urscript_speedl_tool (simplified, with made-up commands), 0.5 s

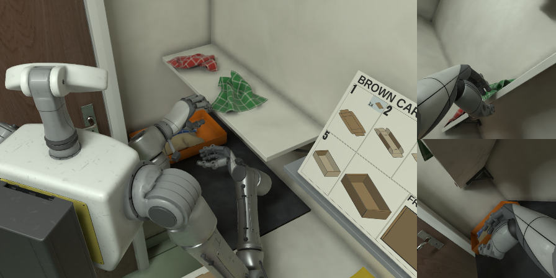R -28 958 1057, -96 21 20, 20 0 98, 33, tips 14 26 134, 25 75 136, 6 76 136, -11 76 132. L -18 758 1037, 58 50 64, -34 86 -37, 32, tips 15 -27 134, 25 -75 136, 7 -75 135, -11 -75 131. Base. Camera 1108, 0 64 77, 100 1 0

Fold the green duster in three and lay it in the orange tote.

right: speedl(in_tool([0.000, 0.000, 0.000, 0.00, 0.00, 0.00]), a=5)
right: rq_move(172)
right: set_thumb([0.000, 0.000, 0.000])
right: set_index([0.000, 0.000, 0.000])
right: set_middle([0.000, 0.000, 0.000])
right: set_ring([0.000, 0.000, 0.000])
left: speedl(in_tool([0.004, -0.019, 0.037, 0.00, 0.00, 0.00]), a=5)
left: rq_move(176)
left: set_thumb([0.000, 0.000, 0.000])
left: set_index([0.000, 0.000, 0.000])
left: set_middle([0.000, 0.000, 0.000])
left: set_ring([0.000, 0.000, 0.000])
set_base([0.000, 0.000, 0.000])
